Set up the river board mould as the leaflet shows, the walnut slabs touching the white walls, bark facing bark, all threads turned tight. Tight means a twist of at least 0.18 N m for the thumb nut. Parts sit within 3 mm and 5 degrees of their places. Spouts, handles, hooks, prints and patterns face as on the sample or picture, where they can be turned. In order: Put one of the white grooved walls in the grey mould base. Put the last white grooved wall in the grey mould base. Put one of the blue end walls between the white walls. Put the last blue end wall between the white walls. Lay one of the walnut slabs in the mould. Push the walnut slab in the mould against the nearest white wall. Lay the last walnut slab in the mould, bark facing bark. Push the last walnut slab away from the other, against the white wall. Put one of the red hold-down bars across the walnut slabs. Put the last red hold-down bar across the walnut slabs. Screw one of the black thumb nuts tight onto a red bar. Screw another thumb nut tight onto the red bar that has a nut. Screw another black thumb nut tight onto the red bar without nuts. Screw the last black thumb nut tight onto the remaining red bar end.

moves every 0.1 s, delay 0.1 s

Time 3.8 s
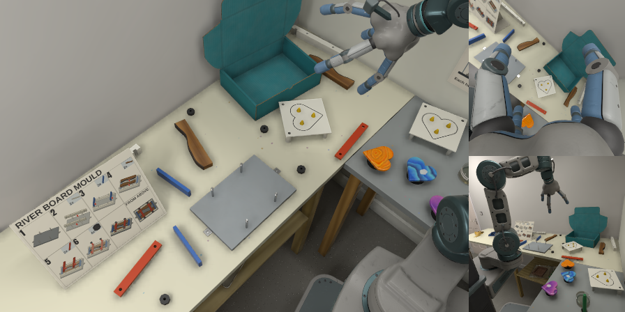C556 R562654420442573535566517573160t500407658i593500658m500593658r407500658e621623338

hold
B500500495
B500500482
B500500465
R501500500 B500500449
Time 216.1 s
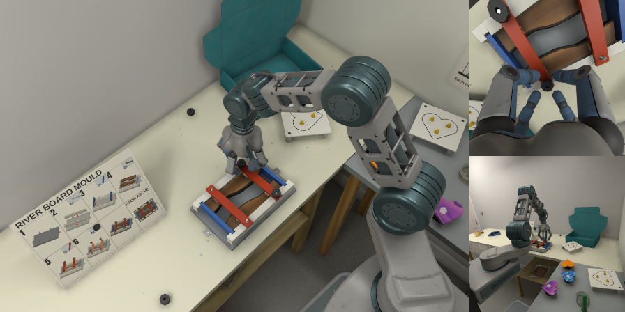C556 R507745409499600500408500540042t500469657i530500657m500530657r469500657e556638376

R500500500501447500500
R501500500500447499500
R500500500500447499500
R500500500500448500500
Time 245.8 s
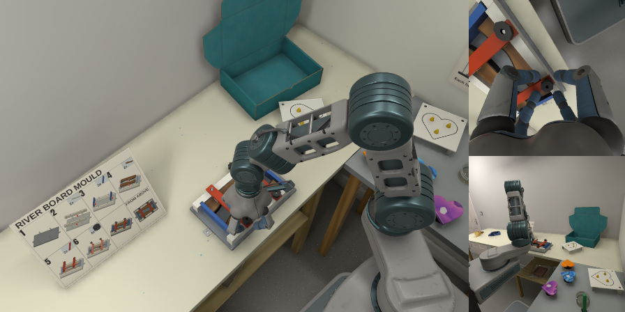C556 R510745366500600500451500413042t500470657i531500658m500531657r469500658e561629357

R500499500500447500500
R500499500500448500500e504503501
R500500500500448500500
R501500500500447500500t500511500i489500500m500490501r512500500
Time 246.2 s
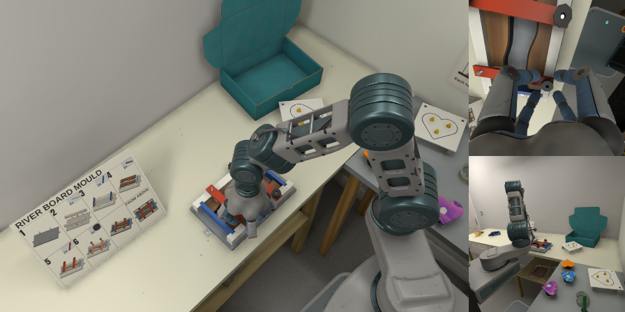C556 R510745366500600500527500404042t500470657i531500658m500531657r469500658e562630357

R500500500500447500500t500512500i487500500m500489501r513500500
R500500500500457500500t500510500m500488500r509500500
R500500500500477500500m500494499r506500499
Rt500503498i495500497m500495497r506500497
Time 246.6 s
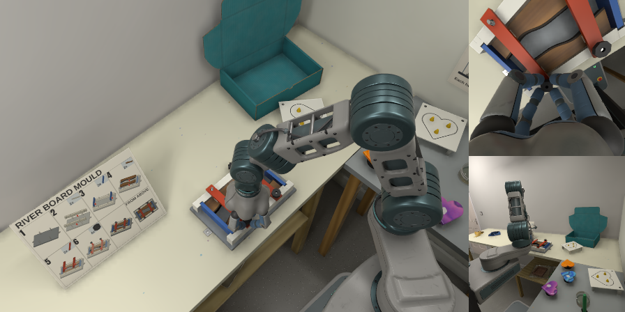C556 R510745366500600500581500442021t500480658i520500658m500521658r479500658e562630357

Rt500509495i486500492m500487493r516500492
Rt500513492i480500488m500480489r522500488
Rt500514492i478500487m500479488r523500486
Rt500517491i474500484m500475485r527500483
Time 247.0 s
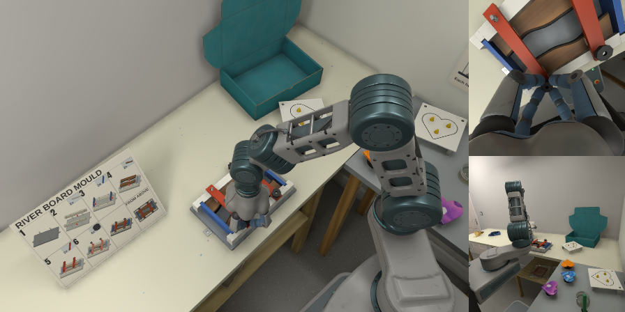C556 R510745366500600500582500443018t500482657i518500657m500519657r481500657e562631357

R500498499t500517491i473500484m500474484r528500483
R500497499i473500483r528500483
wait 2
R500498499500522501500
R500498499500544501500
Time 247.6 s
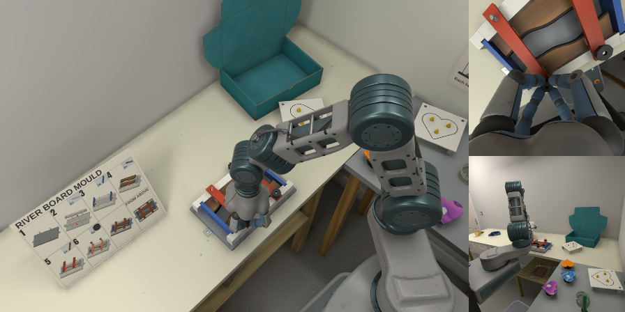C556 R510745366500600500582500443018t500482656i518500657m500519656r482500657e562630357

R500497499500552500500
R499497499500553500500
R499498499500554500500
R499497499500554500500
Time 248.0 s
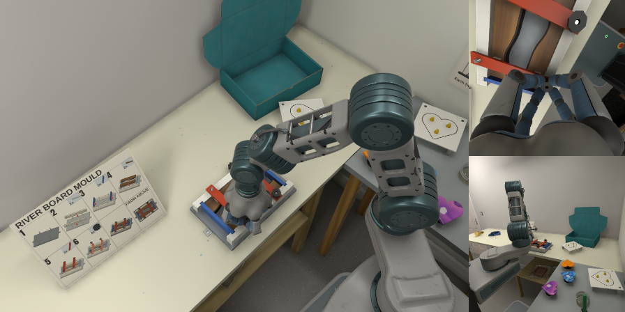C556 R510745366500600500536500407017t500482656i518500657m500519656r482500657e561630357

R499497499500554500500
R499498499500554500500e502500500
R499497499500554500500
R499497499500553500500
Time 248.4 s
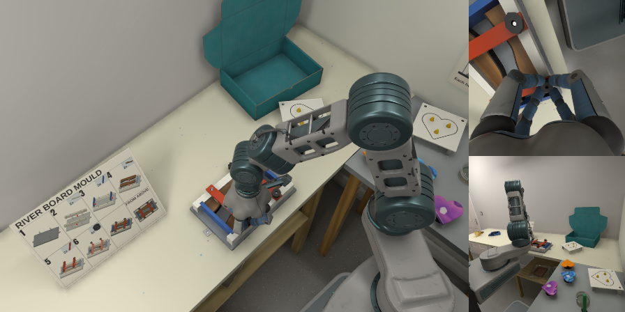C556 R510746366500600500450500413017t500482656i518500657m500518656r482500657e561630357

R499498499500553500500
R499497499500553501500
R499497500500553501500
R499497500500553500500
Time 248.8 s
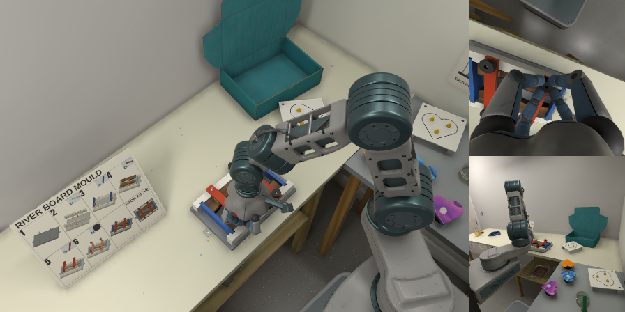C556 R510745366500600500403500474017t500482656i518500657m500519656r481500657e561629356

R499497500500553500500
R499498500500553500500
R499497500500553500500
R500497500500553500500e502499500
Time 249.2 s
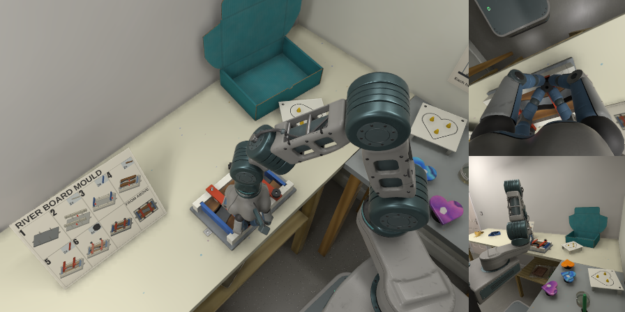C556 R510746366500600500413500550017t500482656i518500657m500519656r481500657e559628356

R500498500500553501500
R500497500500553501500
R500497500500553500500
R500497500500553500500
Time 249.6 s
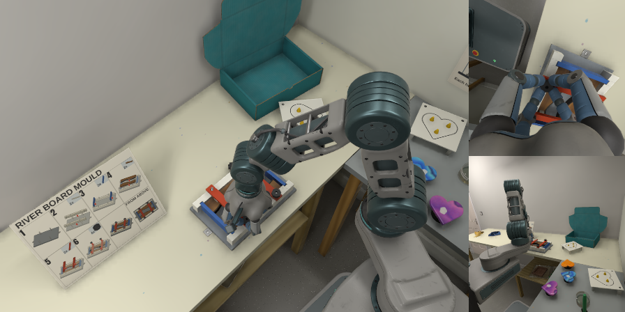C556 R510746366500600500474500597017t500482656i518500657m500519656r481500657e559628356

R500497500500554500500i473499483r528499482
R500497500500554500500
R500497499500553500500e501499500
R500497499500553500500t500513493i479499488m500480489r522499487
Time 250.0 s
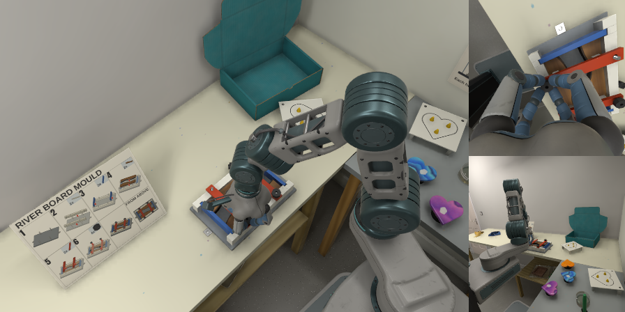C556 R510746366500600500550500586017t500482656i518500657m500519656r481500657e558627355

R500497499500553500500t500504498i493500497m500493497r508500497
R500498499500549500500t500499500i501500500m500501500r499500500
R500498499500531500500t500497500i503500500m500503500r497500500
R500498500500512500500t500495500i504500500m500504500r495500500
